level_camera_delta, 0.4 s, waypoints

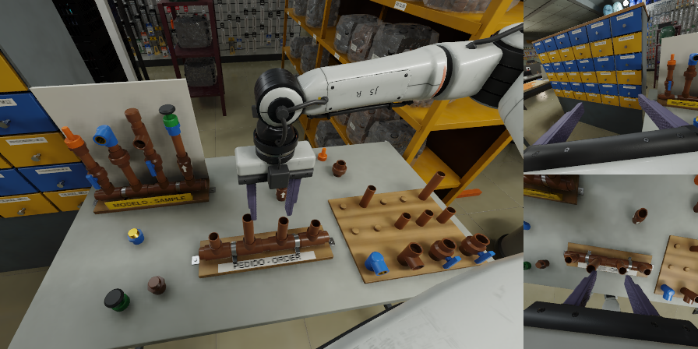R 21 401 290, -1 100 1, 99 0 15, 66. L -584 360 38, -57 21 79, 81 0 58, 128. Base. Head -24 45. Camera 603, 0 71 71, 100 0 0

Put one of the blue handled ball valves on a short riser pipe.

R649527496499498499500 L500500500500500500500 B500500500 E501500
